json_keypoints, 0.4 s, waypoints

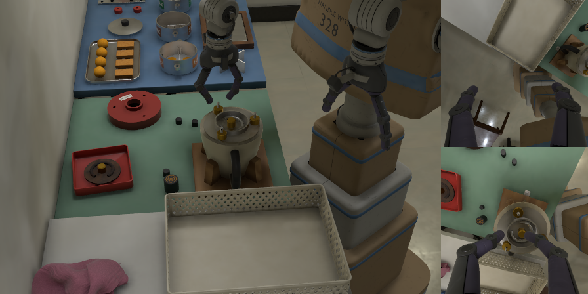R 345 -176 228, 0 0 -100, -95 32 0, 34, tips 0 -26 146, 0 25 147. L 332 223 381, 0 0 -100, 0 -100 0, 126, tips 0 75 146, 0 -74 147. Base. Camera 1102 774 1103, -47 -59 -65, -78 63 0
{"right": {"points": [344.9, -176.2, 347.8, 370.7, -184.2, 227.7, 319.1, -167.0, 227.8], "thumb": [0.0, -25.9, 145.6], "index": [0.0, 25.1, 146.6]}, "left": {"points": [332.1, 222.5, 500.9, 331.8, 149.7, 380.7, 331.8, 295.8, 381.0], "thumb": [0.0, 74.5, 146.0], "index": [0.0, -74.0, 146.6]}, "base": [0.0, 0.0, 0.000]}

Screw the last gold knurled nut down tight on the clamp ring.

{"right": {"points": [379.1, -122.2, 341.7, 399.4, -140.7, 221.8, 359.8, -103.3, 221.7], "thumb": [0.0, -26.0, 145.6], "index": [0.0, 25.0, 146.6]}, "left": {"points": [331.9, 223.3, 500.7, 331.8, 150.4, 380.6, 331.8, 296.5, 380.8]}, "base": [0.1, -0.1, 0.000]}
